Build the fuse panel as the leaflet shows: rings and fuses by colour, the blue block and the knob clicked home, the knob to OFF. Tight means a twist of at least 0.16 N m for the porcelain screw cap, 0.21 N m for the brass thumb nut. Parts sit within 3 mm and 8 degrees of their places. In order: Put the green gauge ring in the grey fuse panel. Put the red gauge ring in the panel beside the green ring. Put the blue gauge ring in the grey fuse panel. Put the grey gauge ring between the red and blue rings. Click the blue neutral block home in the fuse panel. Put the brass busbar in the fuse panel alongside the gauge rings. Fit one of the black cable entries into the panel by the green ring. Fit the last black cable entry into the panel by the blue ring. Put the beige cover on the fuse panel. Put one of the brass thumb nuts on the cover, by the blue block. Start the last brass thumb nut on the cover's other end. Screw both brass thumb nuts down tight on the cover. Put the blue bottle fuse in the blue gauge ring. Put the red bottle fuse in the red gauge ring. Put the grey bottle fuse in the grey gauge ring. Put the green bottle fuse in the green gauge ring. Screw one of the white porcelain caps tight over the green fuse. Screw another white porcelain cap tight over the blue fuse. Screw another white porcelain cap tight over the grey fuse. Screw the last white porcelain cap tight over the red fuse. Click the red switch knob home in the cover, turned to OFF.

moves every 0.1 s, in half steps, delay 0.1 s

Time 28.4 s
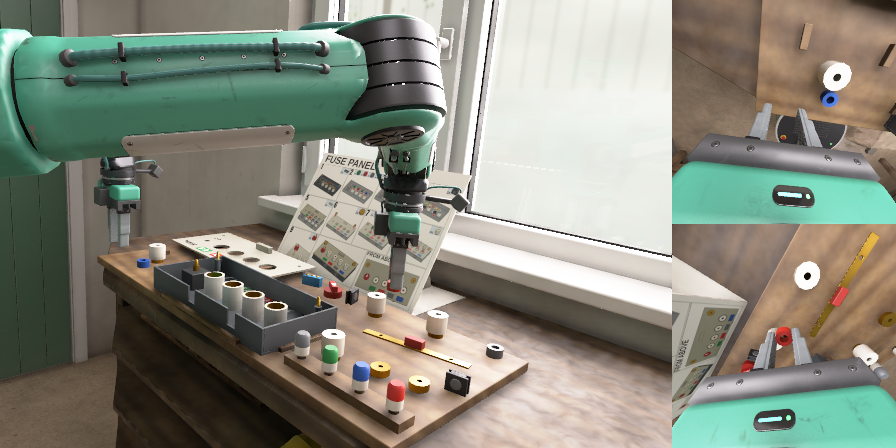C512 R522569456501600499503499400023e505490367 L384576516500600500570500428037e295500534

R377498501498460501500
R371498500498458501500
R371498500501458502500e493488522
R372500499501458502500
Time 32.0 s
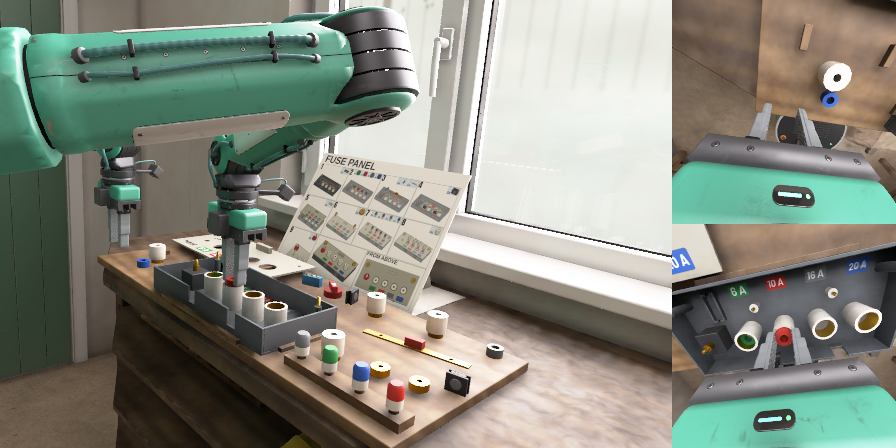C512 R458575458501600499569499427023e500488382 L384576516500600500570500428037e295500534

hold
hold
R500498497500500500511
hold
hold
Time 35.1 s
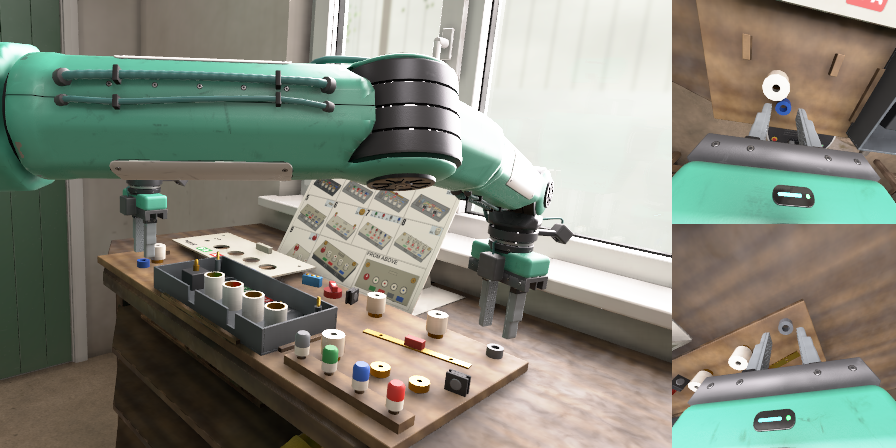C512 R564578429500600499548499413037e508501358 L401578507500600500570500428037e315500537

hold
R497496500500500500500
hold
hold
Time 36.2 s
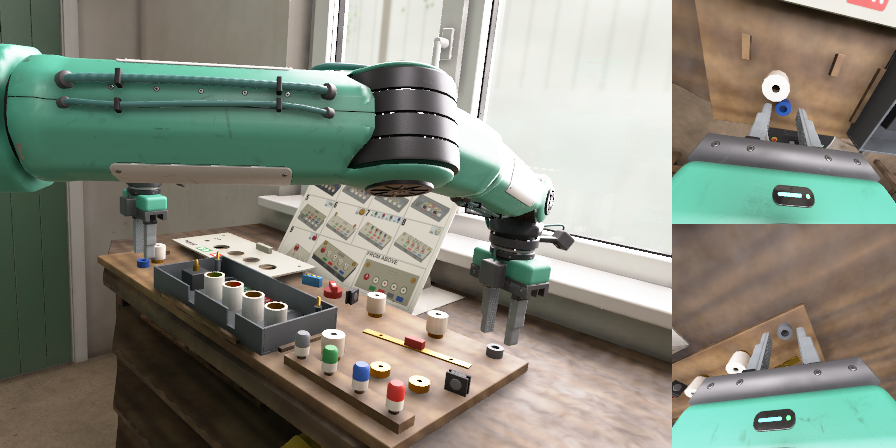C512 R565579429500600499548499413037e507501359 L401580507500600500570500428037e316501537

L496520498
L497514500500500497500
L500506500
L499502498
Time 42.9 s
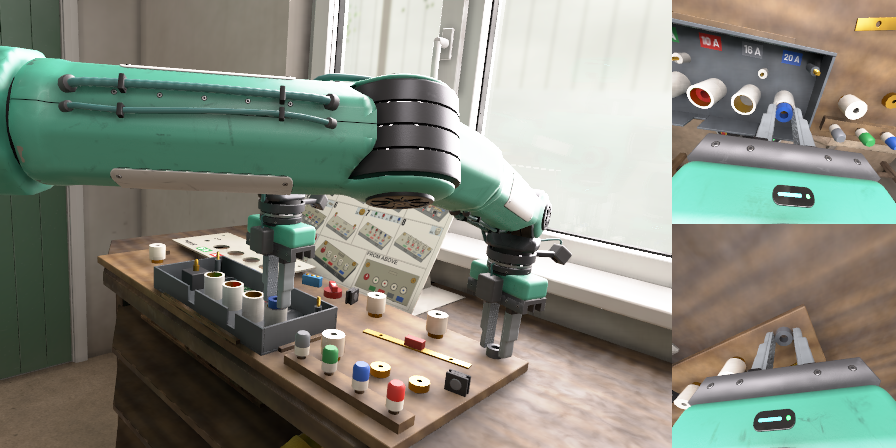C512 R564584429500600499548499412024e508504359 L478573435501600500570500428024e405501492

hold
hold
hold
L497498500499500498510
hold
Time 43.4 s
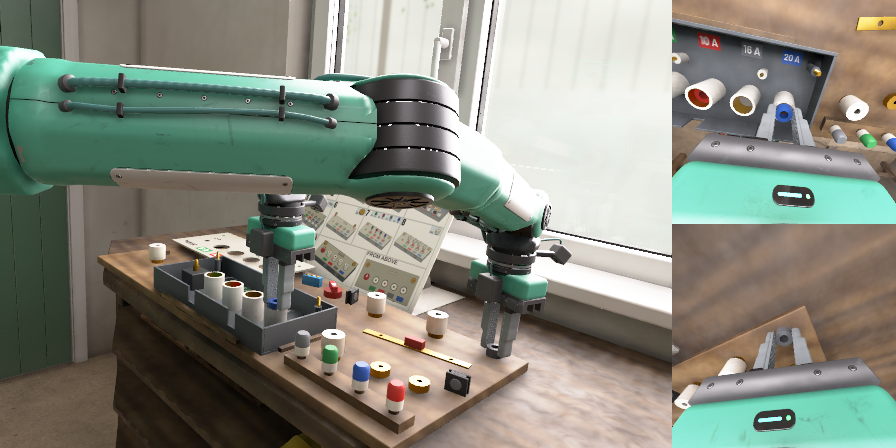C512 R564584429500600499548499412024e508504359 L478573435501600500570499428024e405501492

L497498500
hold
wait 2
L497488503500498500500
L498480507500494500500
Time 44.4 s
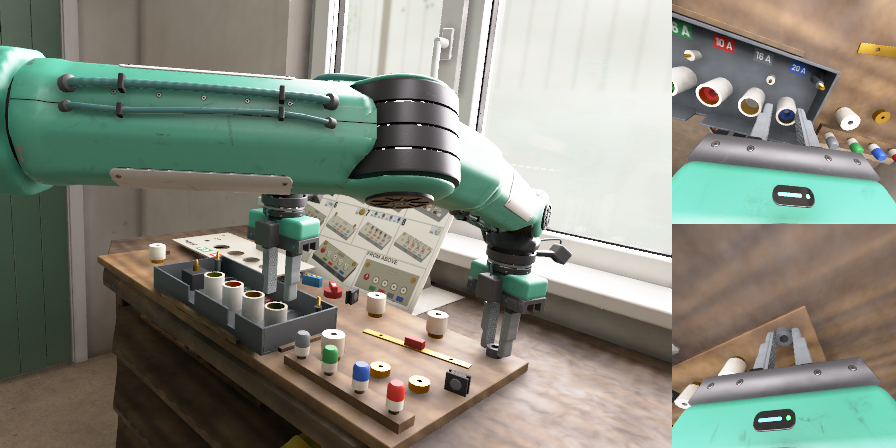C512 R564583429500600499548499412024e508503358 L479571442501600499584499446034e403499495

R477436504 L513498589500420500500
R458416507500496500500 L515498600500410500500
R437428509500496500500 L516498608500402500500
R418456512498494501500 L517498609502400499500
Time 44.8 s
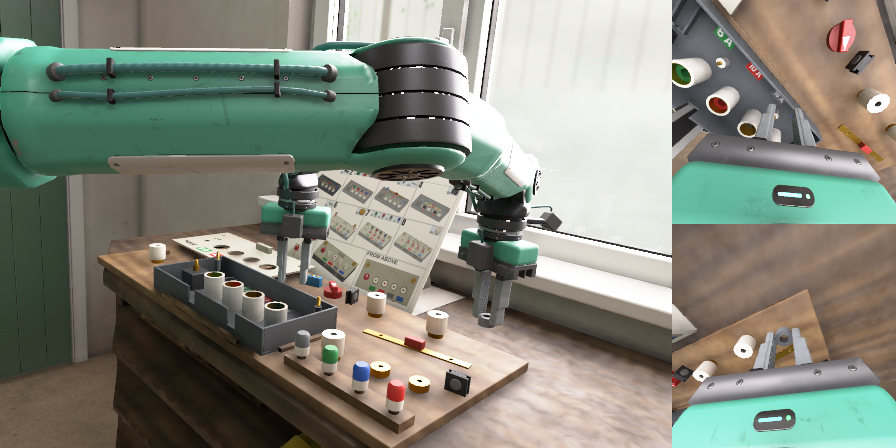C512 R556569430501600499550499413024e508495352 L483571464500600499600500509026e398500501

R398480516498492501500e497476481 L520498609502400499500
R384492521501490502500e498480486 L519500605500404497500
R374498522501490502500e498484491 L514498593499416498500
R371500521498490501500 L511500577500428500500
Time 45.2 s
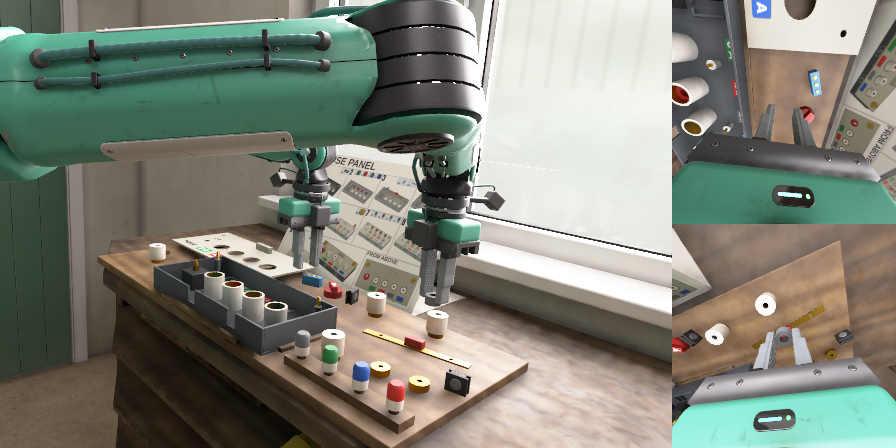C512 R532567435501600499556499417024e507490347 L488571486501600499569500572026e396501503

R371500521498490501500 L509512556502446499500
R369500523500490503500 L505522540502464499500
R369498523500490503500 L501524523502480499500
R369498523500490500500e496486538 L499520508502492499500
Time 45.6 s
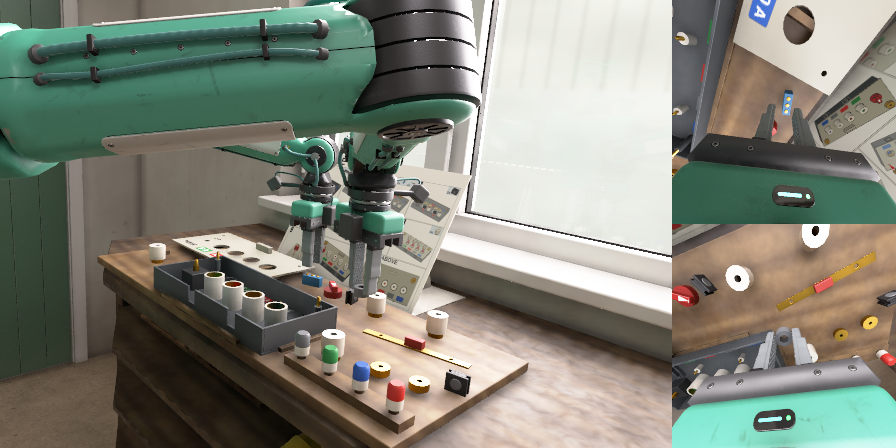C512 R505567440501600499562499421024e507488350 L490575496501600499544500590026e397504503

R372500520500490500500 L497510503
R378500521498492501500 L497500503500500500500
R392500519500492503500
R408500516501492502500
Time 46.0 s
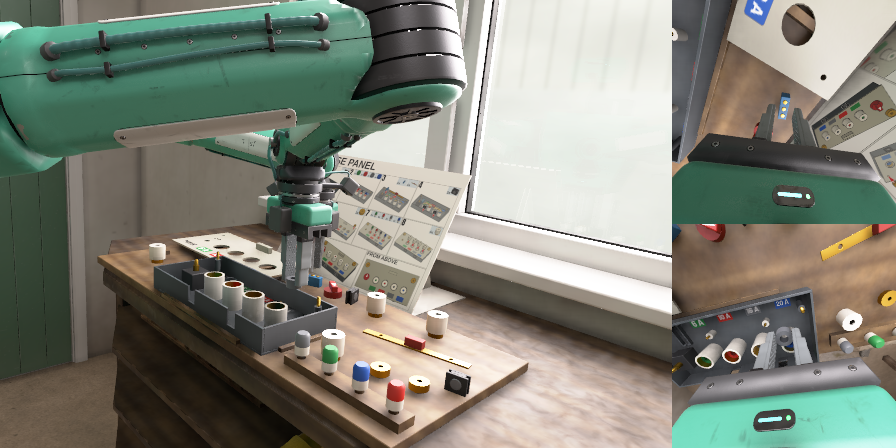C512 R479567444501600499567498426024e505485360 L490577496501600499543500590026e397505502

R430504510
R451508508498496501500e495498534
R471514504
R486516502
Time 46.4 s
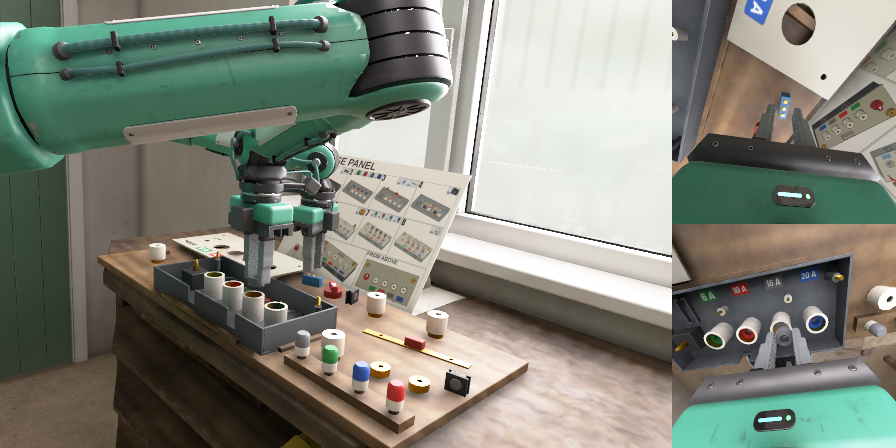C512 R468569446500600498569499428024e504485367 L490576496501600499544500590026e397505502

R493510501
R497502500
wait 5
R500500500
hold
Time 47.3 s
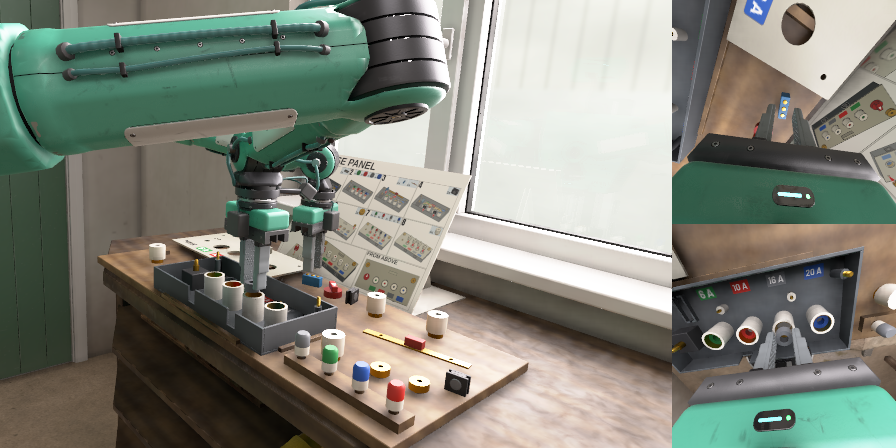C512 R468571446500600499569499428024e504486367 L490577496501600499544500590026e397505502

hold
hold
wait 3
R497500500 L497508497
R497502503 L497518497
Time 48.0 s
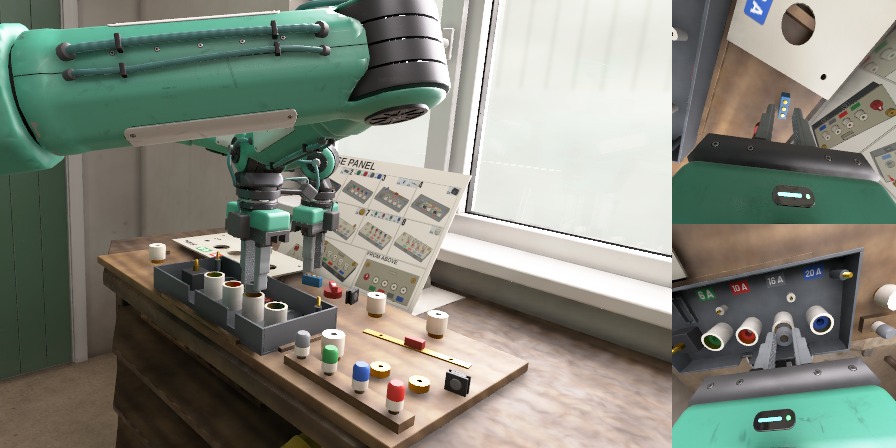C512 R468571446500600499569499428024e504486367 L490577496501600499544500590026e397505502

R497504503 L499522498500498500500
R498506501 L499522498
R498508501 L499516498
R497508500 L497506500500500500474
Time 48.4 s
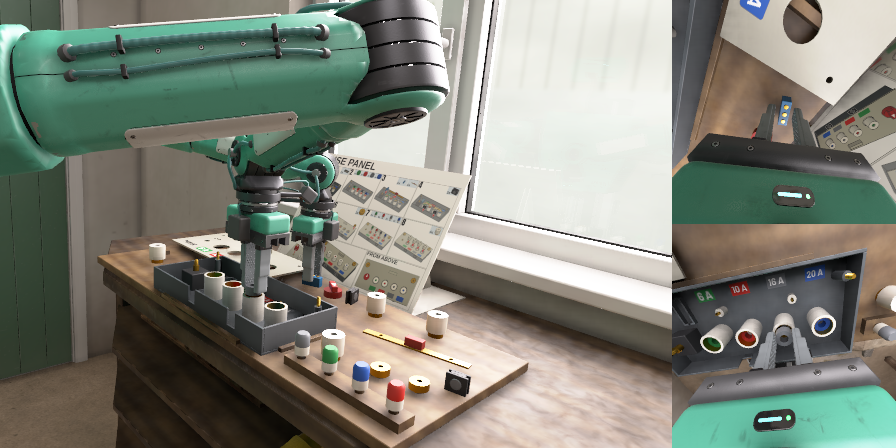C512 R468573447500600498569499428024e504487368 L490582496501600499543500590026e398508501

R497506500502500499500 L497500500
R497504500
hold
hold
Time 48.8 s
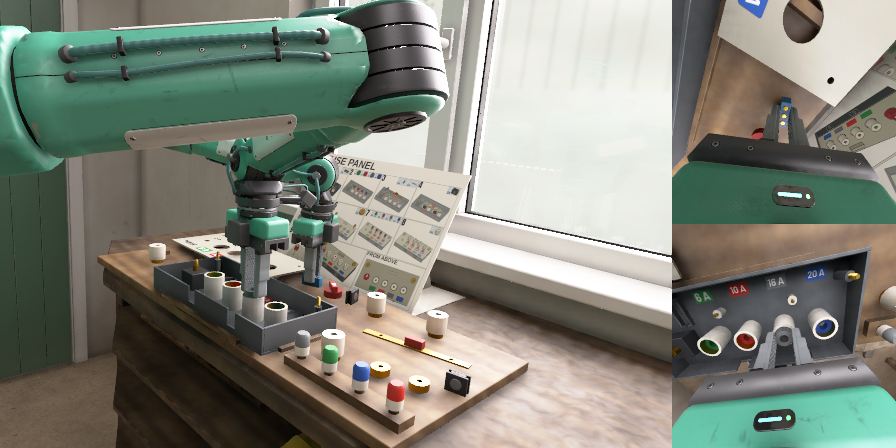C512 R468575447501600499569499428024e504488368 L490582496500600499543500590013e398508501

hold
hold
hold
L497498497
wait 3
R497498500500500500510
hold
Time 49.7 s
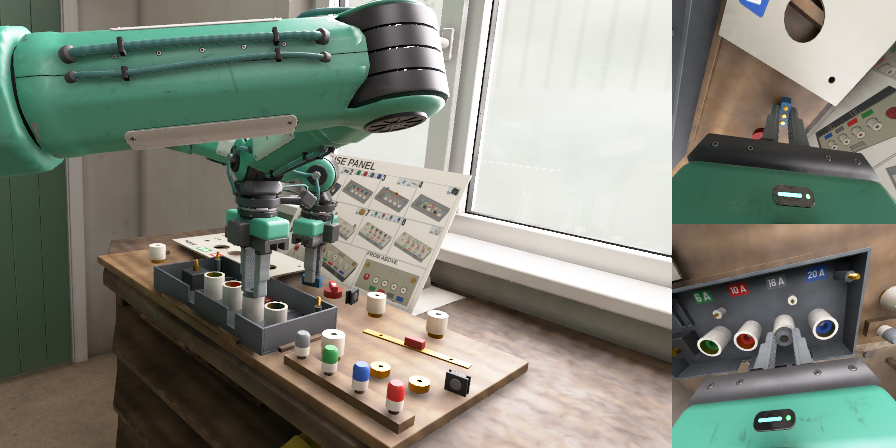C512 R468574447501600499569499428024e504488368 L490582496500600499543500590013e398508501

hold
hold
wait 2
R502484499500502500500
R506472498500504500500 L497496500
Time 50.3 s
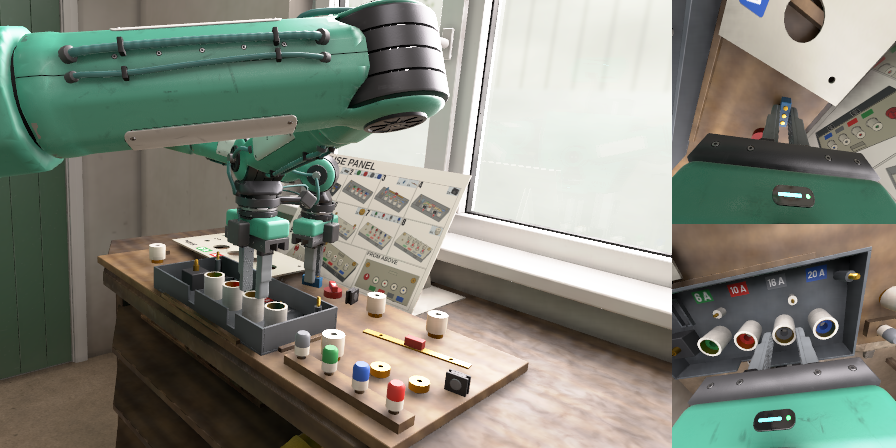C512 R468574447500600499569499428034e504487367 L490582496500600499543500590013e398508501

R516472494500510500500 L494484500502502499500
R529482491500520500491 L492466499502506499500
R552490487500534500500 L483440496500518500500
R572494483499546498500e506498464 L474426494498532501500e480454517
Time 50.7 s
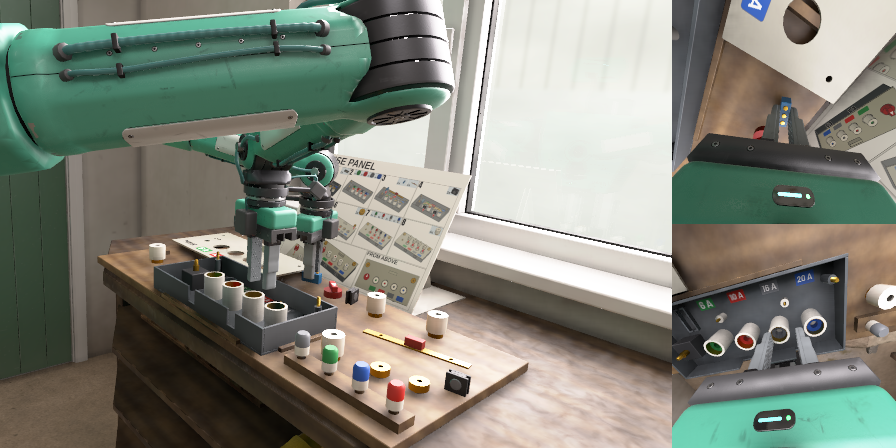C512 R474569445500600499560499420025e505486362 L489578495501600500546500589013e396504504

R591496477499556498500e504500459 L458442491498550501500
R604496474502564499500e505506454 L444470487500566500500
R614498473502572499500e505508454 L432490482500584500500
R618498472500574500500e503508463 L423496481498596501500
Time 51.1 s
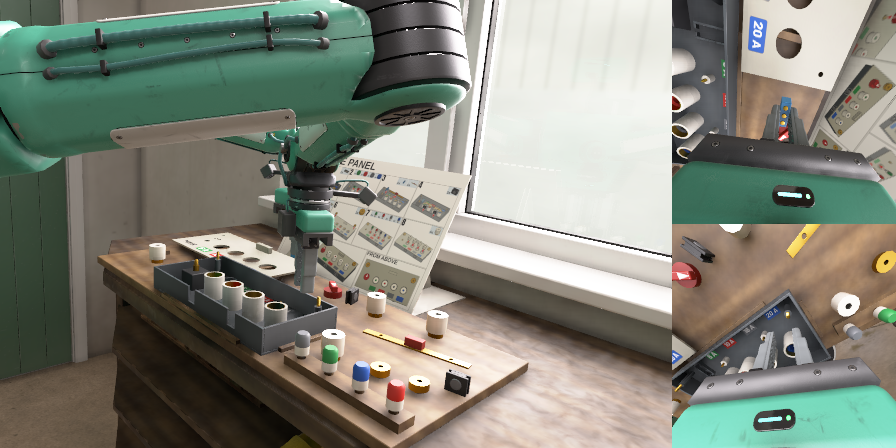C512 R495569440500600499520499402025e506486351 L480568493501600500579499562013e387496512

R616496472500572500500 L418500481498602501500
R608496473500568497500 L415500478498604501500
R597502475500560497500 L418498478498602501500
R582512479499550498500 L422500480498598501500
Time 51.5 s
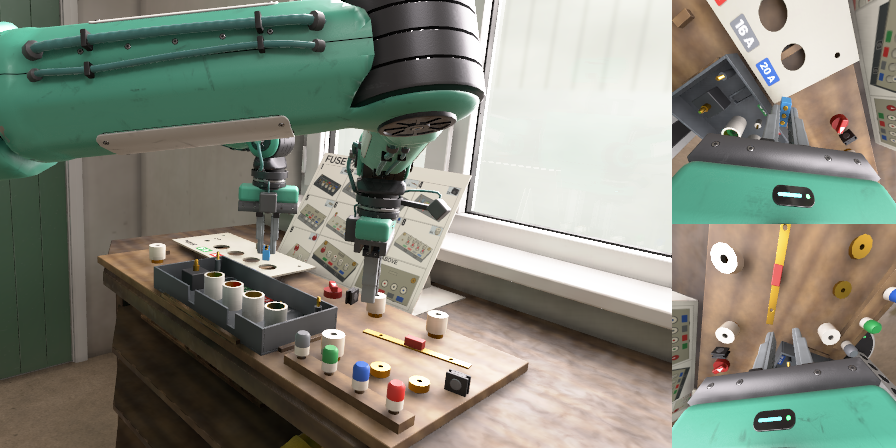C512 R520569434500600499467500406025e507488345 L462568489501600500599499490013e374496522

R559528486500538500500 L435504482501584502500
R540540492502526499500 L447512488501568502500
R523536493500514497500 L461530491498548501500
R509522498 L474544494498530501500e494522505
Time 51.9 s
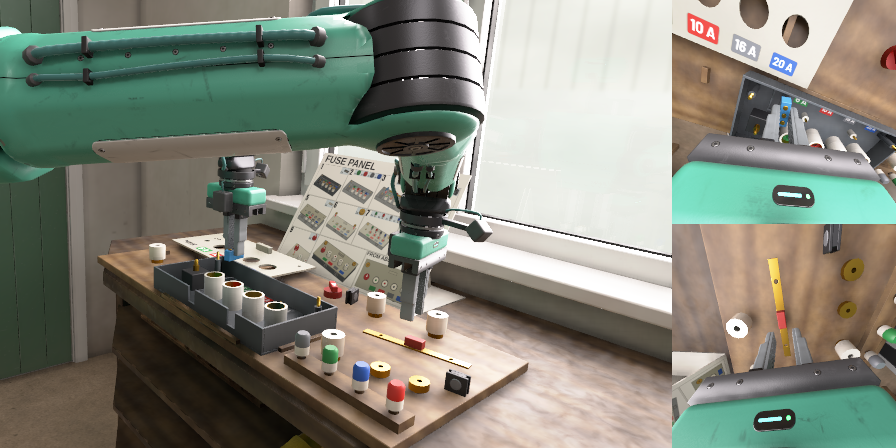C512 R533576430500600499444500417025e507493345 L450570485501600500577499436013e366498526

R500508500500502500500 L485538495500516500500
L493522498
R497496500
L497502500500500500500
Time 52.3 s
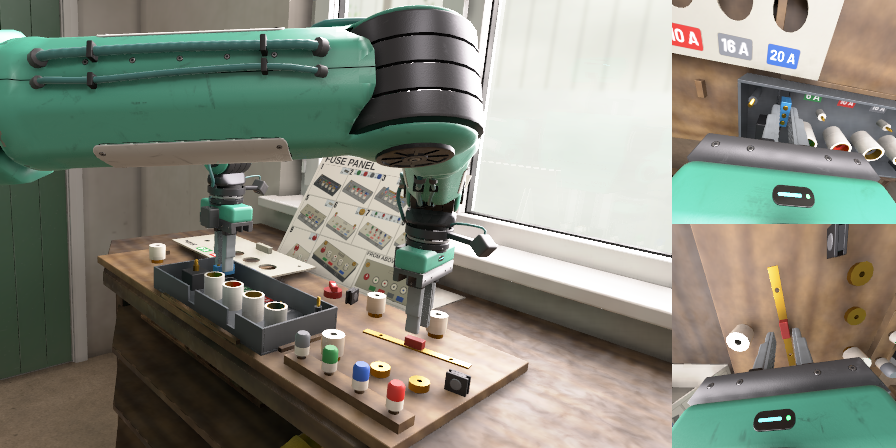C512 R533578430500600499442499418025e507493346 L447577485501600500570499429013e366500526

hold
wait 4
R496496501
hold
R497496500
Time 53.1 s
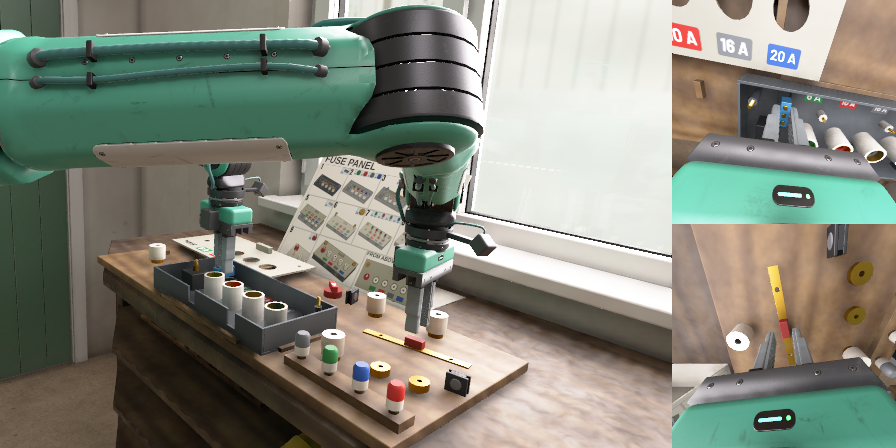C512 R533578431500600499442500418025e507493346 L447577485500600500570499429013e366500526

hold
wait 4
R499510498 L498502501
R497522497 L498506504
R497528497e501508510 L498508504
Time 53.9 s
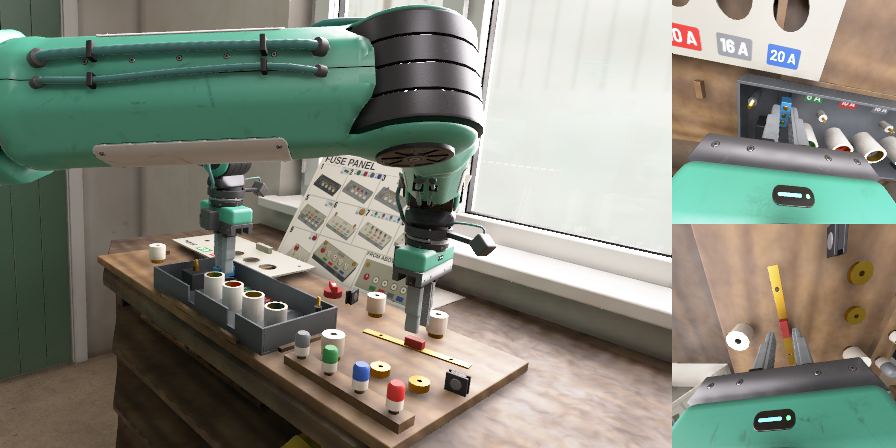C512 R533580430500600499442499418025e508494346 L447578485500600500570499429013e366501526

R499526498499498498500 L500508503
R497518500 L498510501
R497510500500500500475 L498510501
L497512500
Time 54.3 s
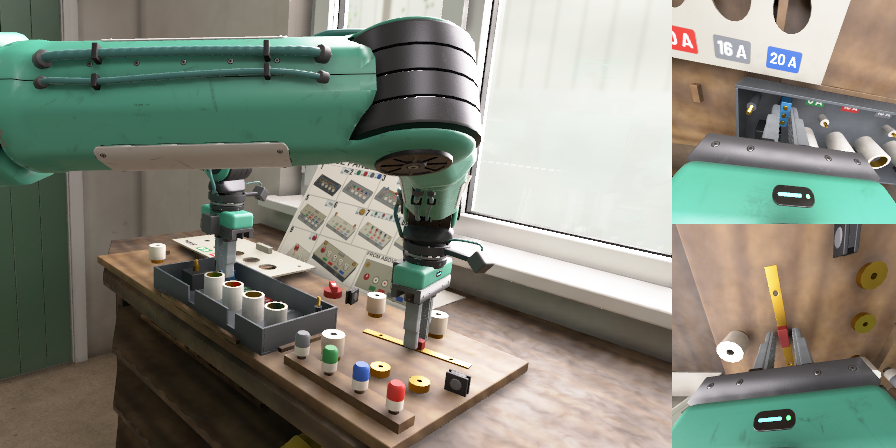C512 R533585430501600499443499418023e508495347 L448580485500600499570499429013e366502526

L497514500
hold
L497514500
L497514500
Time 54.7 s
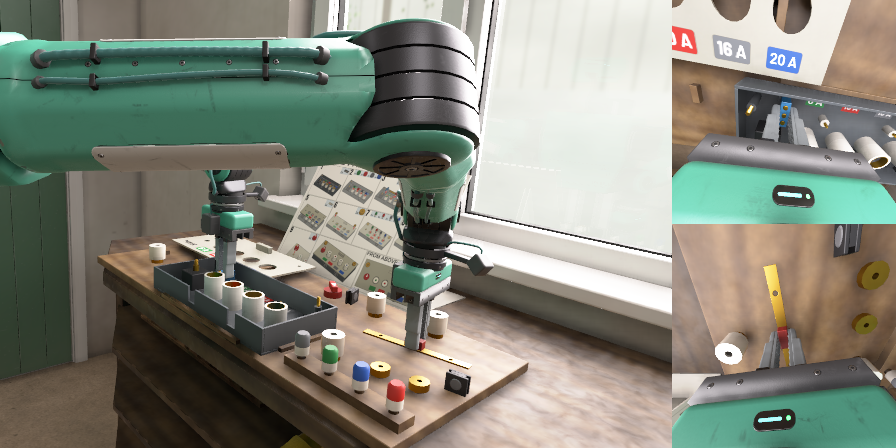C512 R533585430501600499443499418013e508496348 L448580485500600499570499429013e367502526

hold
hold
hold
R498500501
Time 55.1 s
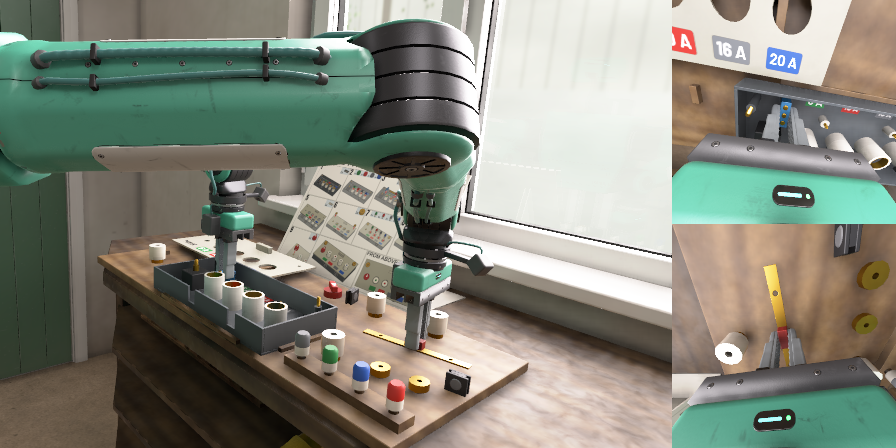C512 R533585430501600499443499418013e508496348 L448580485500600499570499429013e367502526

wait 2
L496506501
L495504504
L494502502
L492502499
